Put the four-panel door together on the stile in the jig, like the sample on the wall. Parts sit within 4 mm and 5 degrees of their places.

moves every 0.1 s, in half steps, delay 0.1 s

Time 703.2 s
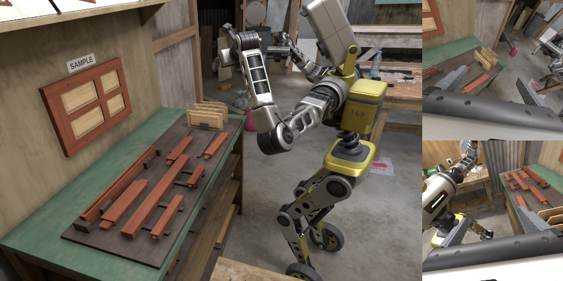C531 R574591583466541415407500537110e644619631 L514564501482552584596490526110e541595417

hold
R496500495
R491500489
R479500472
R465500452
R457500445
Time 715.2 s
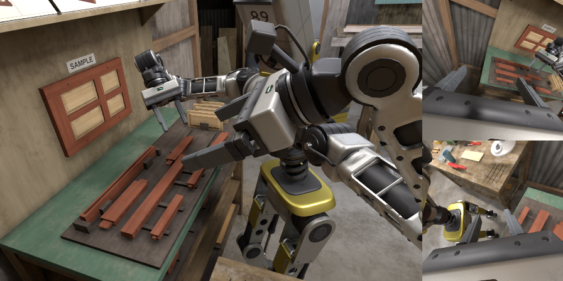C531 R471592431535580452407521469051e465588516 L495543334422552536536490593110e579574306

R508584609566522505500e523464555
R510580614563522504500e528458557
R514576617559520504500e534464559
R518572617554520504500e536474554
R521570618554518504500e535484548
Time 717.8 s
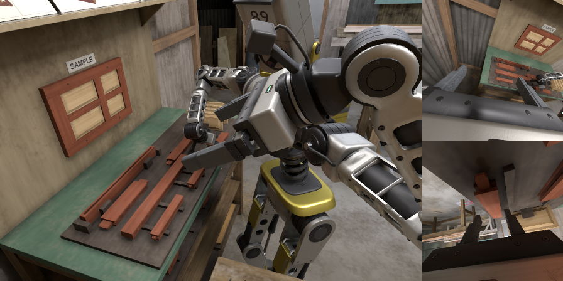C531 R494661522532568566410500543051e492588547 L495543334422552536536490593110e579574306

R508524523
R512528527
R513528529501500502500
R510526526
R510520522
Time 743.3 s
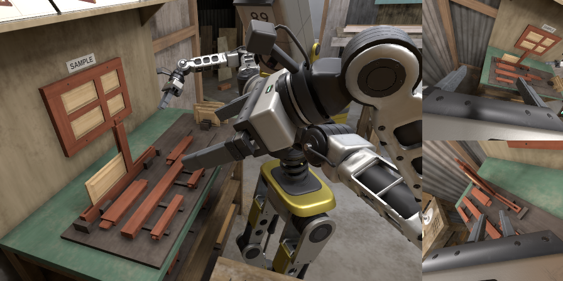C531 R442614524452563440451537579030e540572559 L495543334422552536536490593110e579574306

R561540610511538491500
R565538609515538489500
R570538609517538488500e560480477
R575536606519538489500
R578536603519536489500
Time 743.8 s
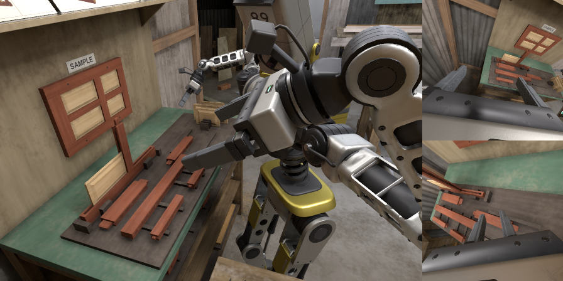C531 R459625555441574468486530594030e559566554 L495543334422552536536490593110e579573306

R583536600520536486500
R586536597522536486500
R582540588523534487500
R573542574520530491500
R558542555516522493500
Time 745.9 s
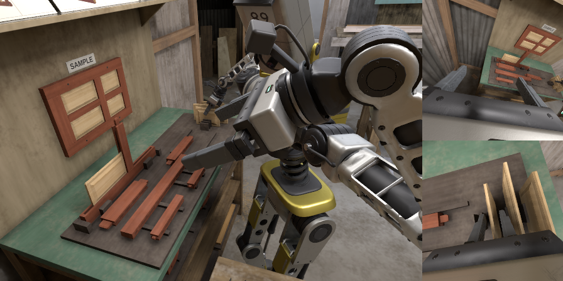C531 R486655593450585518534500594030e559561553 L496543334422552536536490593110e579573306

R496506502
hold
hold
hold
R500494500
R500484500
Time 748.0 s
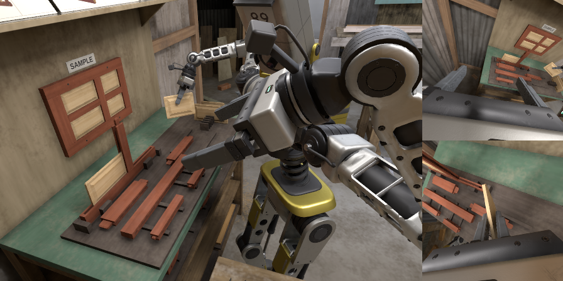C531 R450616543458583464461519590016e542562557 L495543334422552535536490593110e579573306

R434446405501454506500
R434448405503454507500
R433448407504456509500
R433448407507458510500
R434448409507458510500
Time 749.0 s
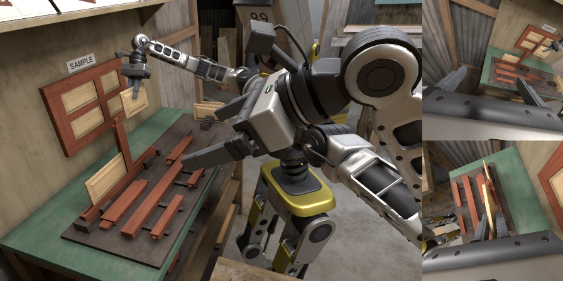C531 R417590498481584449408503540016e487580545 L495543334422552535536490593110e579573306

R488492483503494501500
hold
R499498498
hold
hold
hold
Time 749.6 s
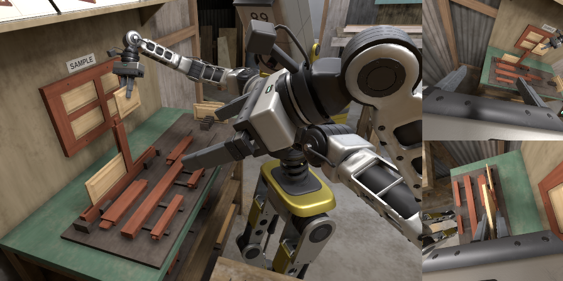C531 R414588494483585451406501534016e481580540 L495543334422552536536490593110e579573306

R500498500501500502500
R499498498
R498500496
R498506495
R498512495
R498516495
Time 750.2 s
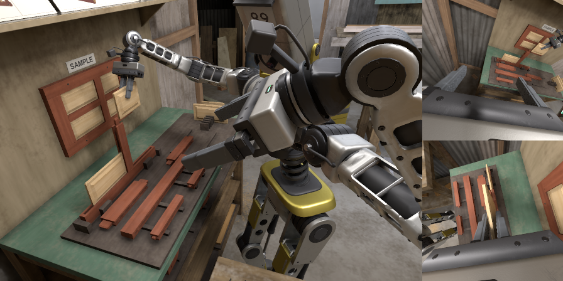C531 R414589493482585451406500534016e481580540 L495543334422552536536490593110e579573306

R498524496
R499530498
R500542500
R500556500
R500566500
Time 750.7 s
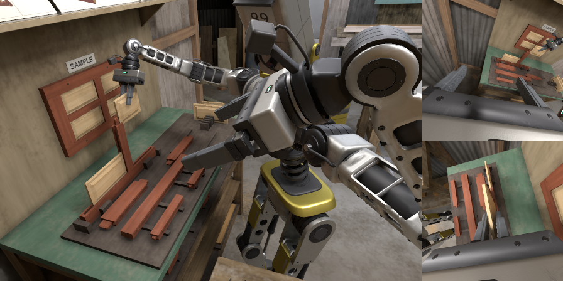C531 R413598492482585451406500534016e484583542 L496543334422552536536490593110e579573306

R500570500
R500570500
R500570500
R500570500
R500572500
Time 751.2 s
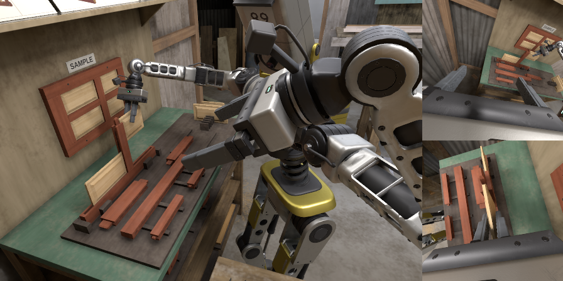C531 R413616492482585451406500534016e488587545 L495543334422552536536490593110e579573306

R500572500
R500570500
R500564500
R500558500
R500546500
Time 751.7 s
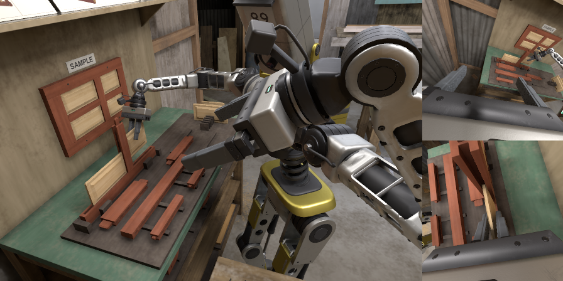C531 R413635492482585451406500534016e490592545 L495543334422552536536490593110e579573306

R500534500
R500524500
R500518500
R499512498
R497510499
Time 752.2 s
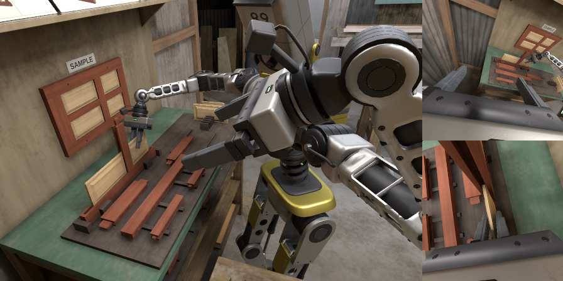C531 R413644492482585451406500534016e490594545 L495543334422552536536490593110e579573306

hold
hold
hold
R500500500501500502520 L497508503502502499480
R500498500 L496518511504504500460
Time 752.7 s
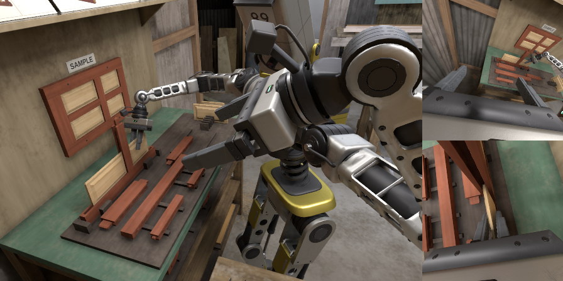C531 R413645492482585451406500534027e490595545 L495544334423552536536490593110e579574306

R501492502 L491540524512508501500
R502484504 L485562535518512501460
R502470505 L480582549521520502500
R506456508 L478596558522528501469
R514448507 L476604564521534502500
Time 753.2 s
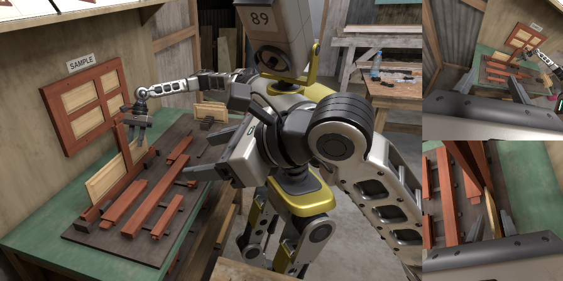C531 R413640492481585451406499534036e490593545 L492559344428545552548478585057e577587306

R521448503 L473606565516538501500
R527458496 L472602563510540502500
R530470493 L472598559505540502500
R523484494 L471590553499538503500
R514492496 L471582546495536504500e446514498
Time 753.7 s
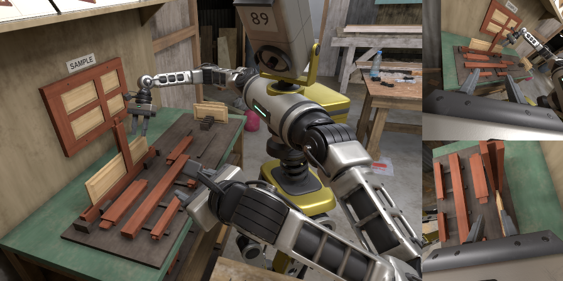C531 R420629492481585451406499534036e496587550 L484590362455537581577471557056e573601308

R505496498 L466582546489538505500e421546510
L462590552483540506500e400558522
L456596558477544506500
L451600557471548509500
L449602556465548510500
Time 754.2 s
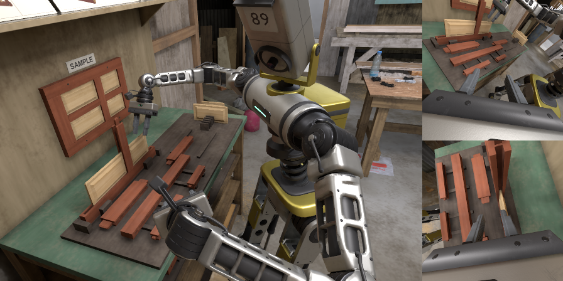C531 R421628492482585451406499534036e496587550 L473615377487550586595483525056e545614316

L446604555459548512500
L443602553456546514500
L439600550452544515500
L441592544450540516500
L446582540453536517500
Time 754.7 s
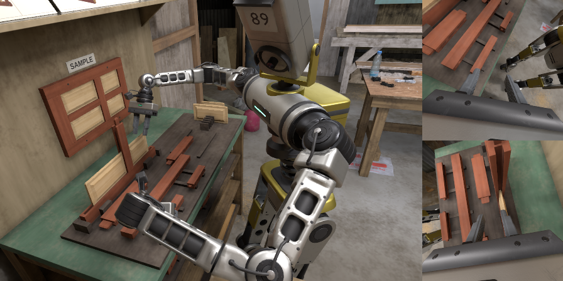C531 R421628492482585451406499534036e496587550 L458640391510578562599496488056e520616329

L454566530461530516500
L463550521470522511500
L475532513479512507500
L486516508489506505500
L495506502
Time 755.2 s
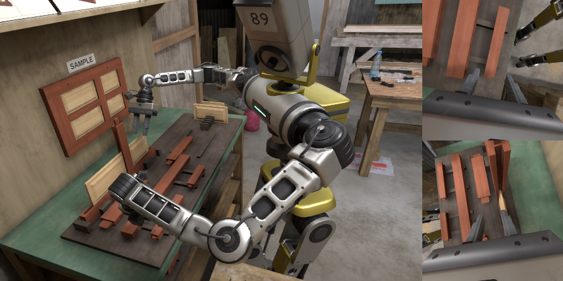C531 R421628492482585451406499534036e496587550 L449654398513593533594499466056e505612344

L498502501498500501500
hold
hold
hold
L501506502
L502514504
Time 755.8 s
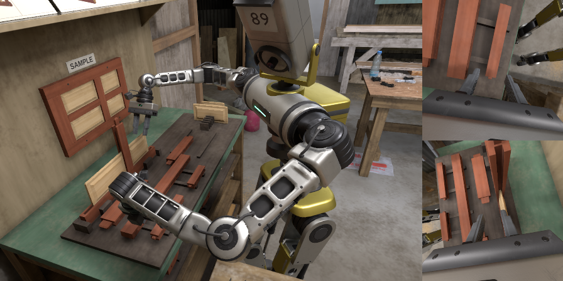C531 R421628492482585451406499534036e496587550 L448655398512594532594499466056e504611345

L503524507501498502500
L504534509
L506540513
L504540514
L503536512
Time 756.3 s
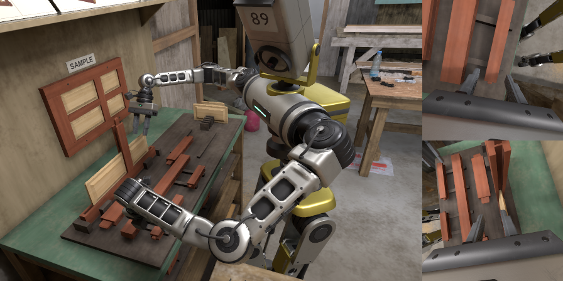C531 R421628492482585451406499534036e496587550 L449662400511594532594500467056e505615346

L502528510
L503520507
L502512504500500500460
L501504502500500500460
L500500500500500500460
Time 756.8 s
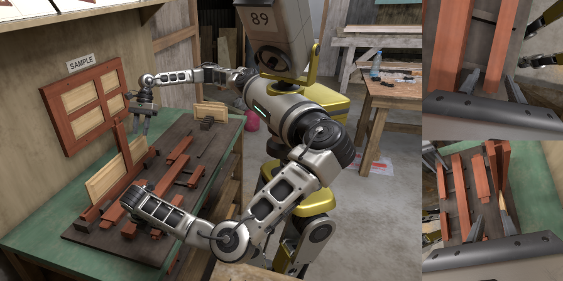C531 R421628492482585451406499534036e496587550 L450669402511594532594500467048e506617348

L500500500500500500490
L500500500500500500490
L500500500500500500490
L500498500
L500492500
R501500497499500498514 L500482500
R506496493 L498464501501500502500
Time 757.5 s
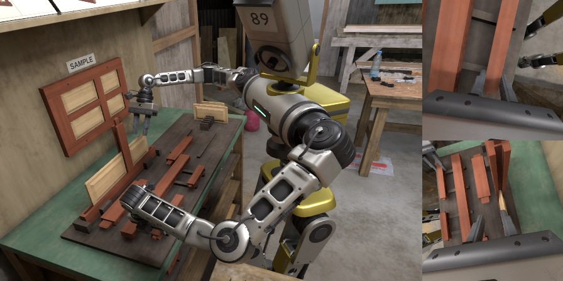C531 R421628492482585451406499534036e496587550 L450669402511594532594500467029e506617348

R512488483497502497500 L495450504502502505500
R525474464495504494500 L487440515509506516500e502492490
R540462444492508488500 L477432526517510527500
R555448424491510484500 L467426539524514542500
R564440409488512479500 L458418548530518552500
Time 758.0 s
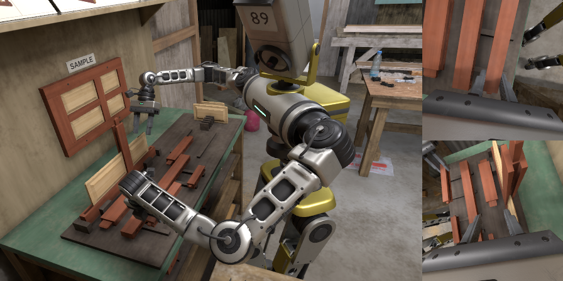C531 R426623484485584448407506537050e496586550 L447655406501592538592514463029e506614345

R563438398488512475500 L456414553532520556500
R555442394489514472500e448508464 L456412553533520558500
R532456391491518467500 L460414551532518556500
R509472395491518462500 L464420547530516552500
R487492414495516465500 L469434538524514544500
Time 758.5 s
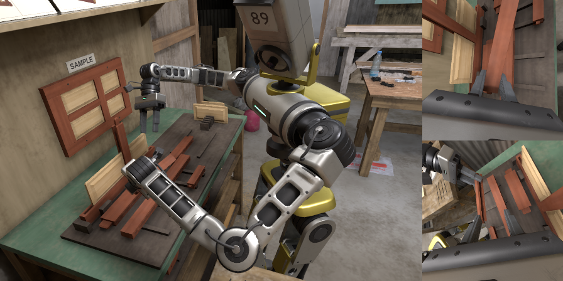C531 R441608457497581441418531548050e484588542 L436631419468568565563567461029e509617343

R474506439498514472500 L478448528519512531500
R477508464501508482500 L487466519511506519500
R484506483500504491500 L494484511507504510500
R493504494 L498492505504502505500
R497502499500502500500
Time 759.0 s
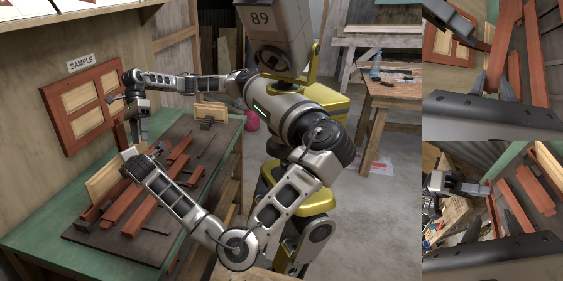C531 R436608441510579440432550554050e472591528 L430619427459548578539586468029e509619346

L500500500
hold
hold
R501504497
R503510492
R505520482
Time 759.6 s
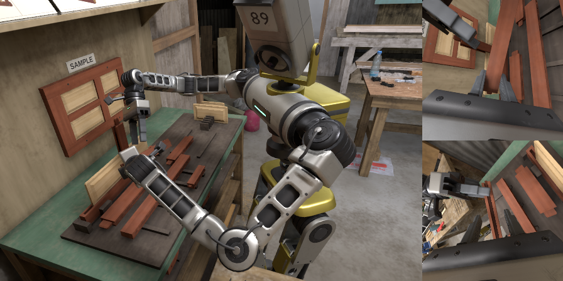C531 R436608441509579440433550555050e472591528 L430619427458547578539587469029e509619346

R506528475
R507532473
R505534473
R504530476
R504526480
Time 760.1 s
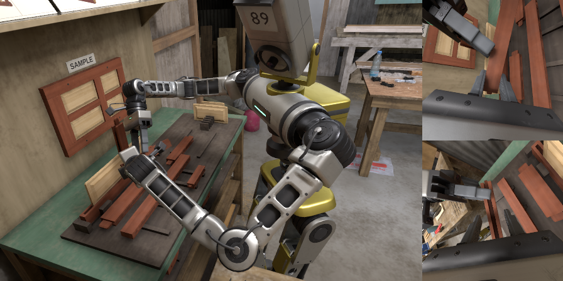C531 R437617434509579440433550555050e471595524 L430619427458547578539587469029e509619346

R501518488
R501510493501500502460
R501504497501500502460
R500500500500500500460
R500500500500500500490
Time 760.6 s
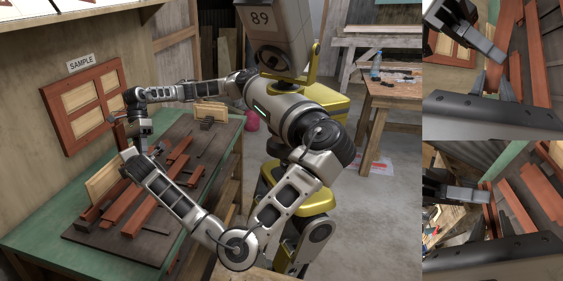C531 R438620432509579440433549555024e470597523 L430619427458547578539587469029e509619346

R500500500500500500490 L500500500500500500525
R500500500500500500490
hold
hold
L502500499
L504496494
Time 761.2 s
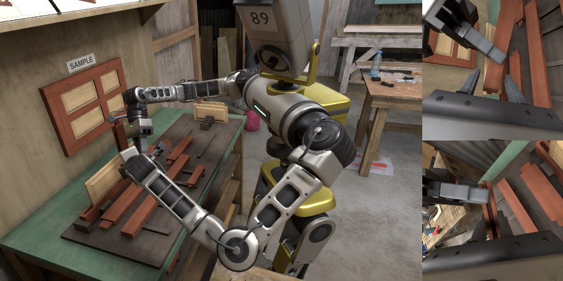C531 R438620432509579440433549555023e471597523 L430619427458547578539587469054e509619346

L508492483
L518480468e514500478
L527472453e521498469
L527470448
L525472453
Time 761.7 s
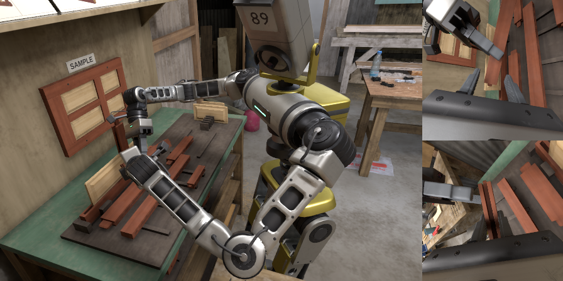C531 R438620432509579440433549555023e471597523 L434615420458547578539587469054e512619341

R491502500501500502500 L518480468
R479506498502496505500 L510488482
R457512498503492512500 L504496494
R431518499506488519500 L501498497
R405526499510484526500
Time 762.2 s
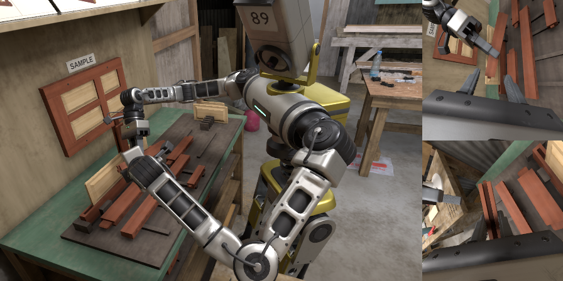C531 R433622431507581441429545554023e469597521 L438610412458547578539587469054e516617335

R390530504515480533500
R385528513518476536500
R391524521522476534500
R410516524520480530500
R430508521518484525500
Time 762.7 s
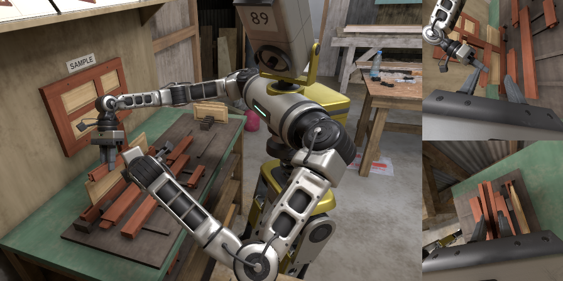C531 R405629434494588454410516541023e462593505 L438610412458547578539587469054e516617335

R455504516512490517500
R476502511509496509500
R489500505
hold
hold
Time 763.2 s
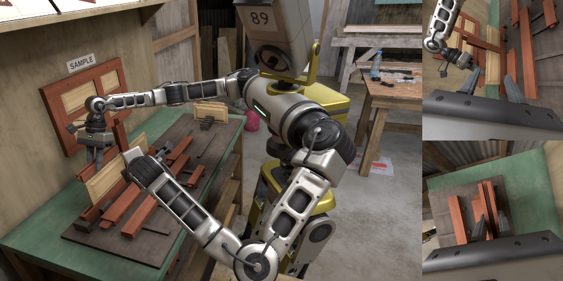C531 R394630438486592462406500534023e460590499 L438610412458547578539587469054e516617335

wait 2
R502500504
R503502507497498499500
R505506511
R506508513
R506508513
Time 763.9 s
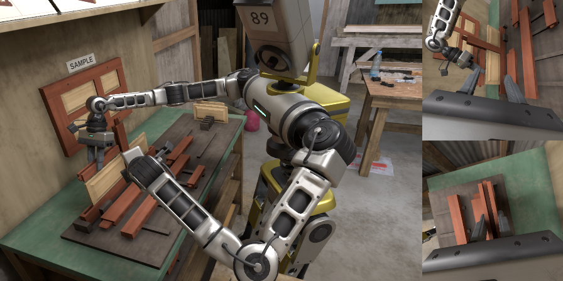C531 R394631439486591461406500534023e460591502 L438610412458547578539587469054e516617335

R504510514
R502512508
R502512504
R501514502
R501514502
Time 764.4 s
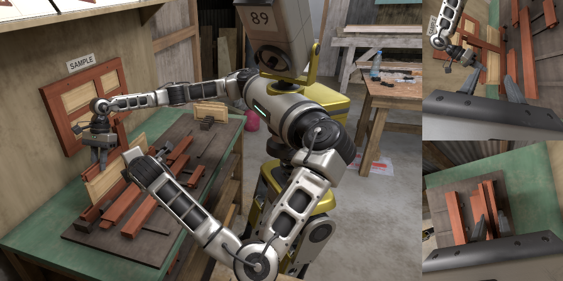C531 R395634442487591461406500534023e461592504 L438610412458547578539587469054e516617335

R501512502
R501508502
R500504500
hold
hold
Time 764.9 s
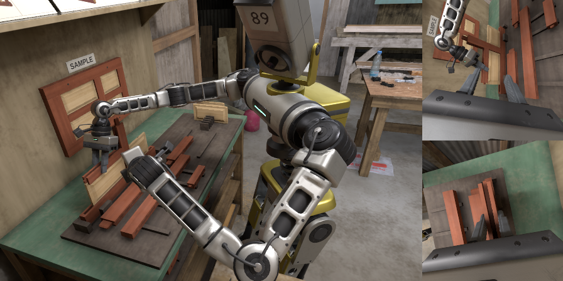C531 R395636442486591461406500534023e462593504 L438610412458547578539587469054e516617335

R500502500499500498520 L502506505498500496500
R500500500 L508514512498500492500
R500492500500500500500 L517530523497498484500
R501482502 L529546535494496472500
R501468506 L541562552492496459500
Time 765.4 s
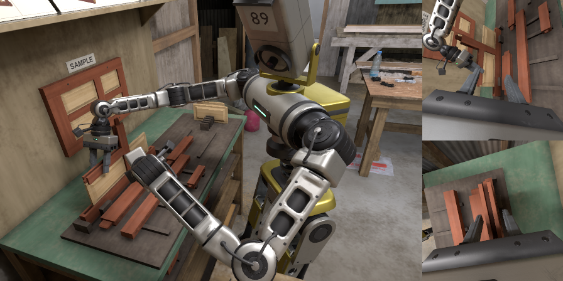C531 R395635442487591461406501534043e461593504 L441615416462552577547582467054e515617336

R503454507 L548574562491496451500
R511446506 L553582568489494448500
R522448501 L557586571488494446500
R527456496 L558586570490494445500
R529470491 L558582568490494445500
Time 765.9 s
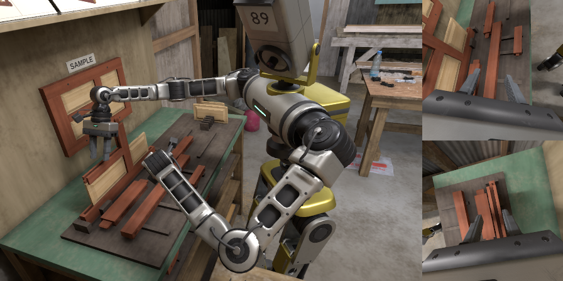C531 R399623443487591461406500534043e461589507 L455636434489571570580548464054e510620346

R523482492 L556576565489496448500
R514490496 L550568561492496453500e493524562
R505496498 L540554548494496463500
L529540535495498474500
L518524520497498484500
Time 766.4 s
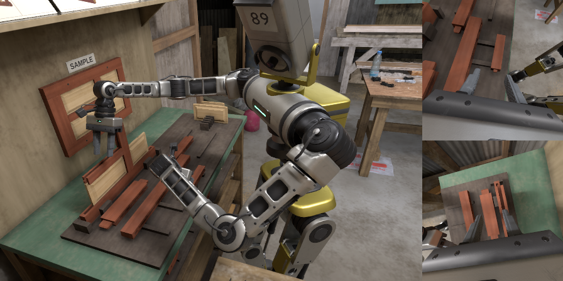C531 R403619442487591461406501534043e462587510 L469656450519575563594505466054e507626363

L509514511498498490500
L504506505
hold
hold
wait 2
L502506505
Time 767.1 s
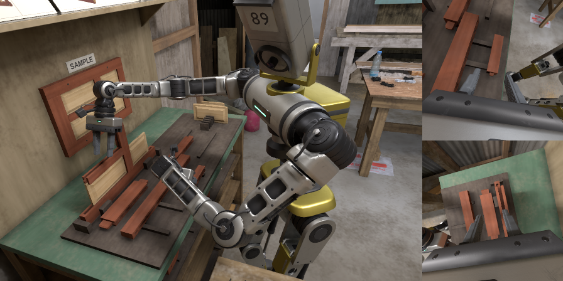C531 R403619442487591461406501534043e462587509 L470657451522575563594500467054e507626365

L506516513502502499500
L511526524
L512534532
L512536532501500502500
L511532528
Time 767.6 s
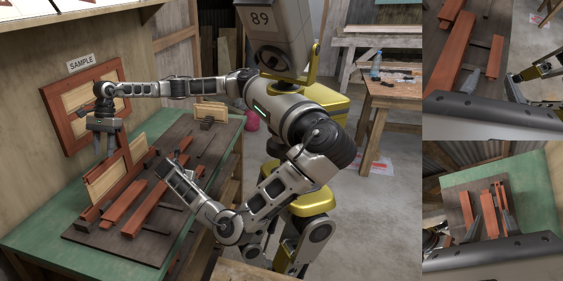C531 R403619442487591461406501534043e462588509 L472663456523574563594500466054e508628368

L506524519
L503514512500500500460
L502506504500500500460
L500502500500500500460
hold
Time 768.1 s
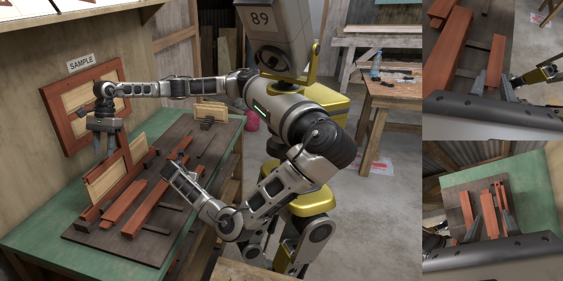C531 R403619442487591461406501534043e462587509 L474668461523574564594501466029e509630372

L500500500
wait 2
L500492500
L500482500
L497466497501500502500
L492452493502500505500
L478440481506498517500
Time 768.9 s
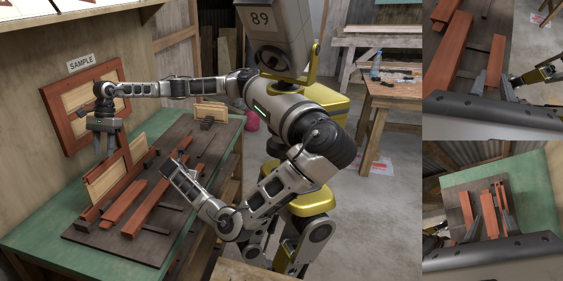C531 R403619442487591461406501534043e462588509 L474663460522574564594502466029e508628370

R503500501500500500507 L464432468510498531500
R512498501498500496500 L443426451514496544500e507492444
R523494503494500492500 L428420438517494556500
R549486511487498482500 L423416432519494562500
R577478515482496471500 L423412432520496563500
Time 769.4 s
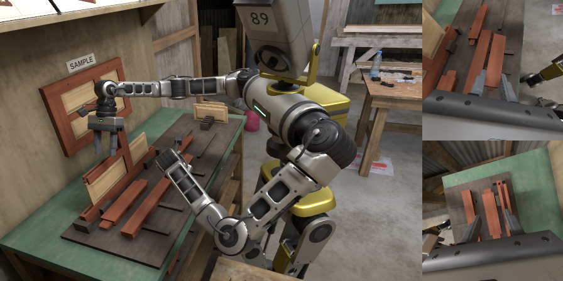C531 R405619442490591459406504534050e463588511 L462645450495570571589536471029e509626358

R601474520478494462500 L426414435519496562500
R610470520475494459500 L432420439517494556500
R599470519476496462500 L446436450515494546500
R580476516481496469500 L458450462511496534500
R552484512488496479500 L473468475508498523500
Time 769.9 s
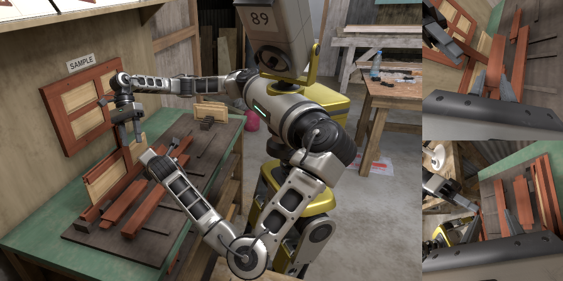C531 R430611447519579442412539525050e470592525 L443623433460545580557580484029e515625344

R527492505494498487500 L485482487505500511500
R512496501 L494494496502500504500
L497498499
hold
R500500500
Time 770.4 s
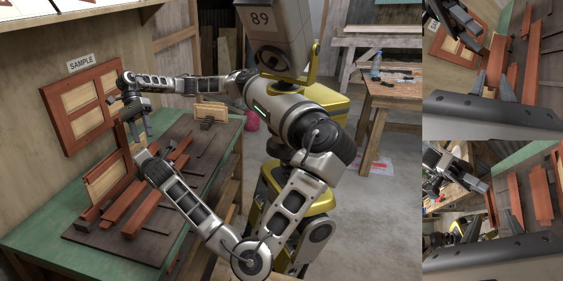C531 R438609448528573438416550522050e473593528 L439618429455537581548587488029e516624343

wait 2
R502504495
R504510489500498500500
R510518482
R512526477
R514530472
R514530472
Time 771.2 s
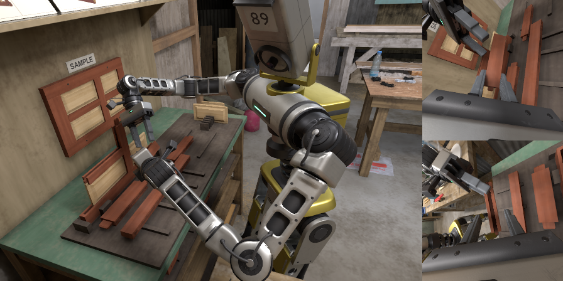C531 R440613445528573438416550521050e473594527 L439618429455537581548587488029e516624343

R513528474
R509524481
R505516487
R504508494500500500460
R503504497500500500460
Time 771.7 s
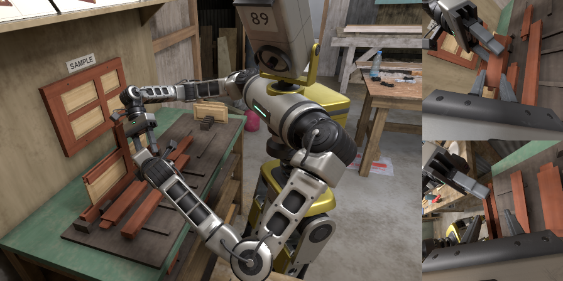C531 R443620438528573438416550521050e472598525 L439618429455537581548587488029e516624343

R500502500500500500460
R500500500500500500476
L500500500501500502525
hold
hold
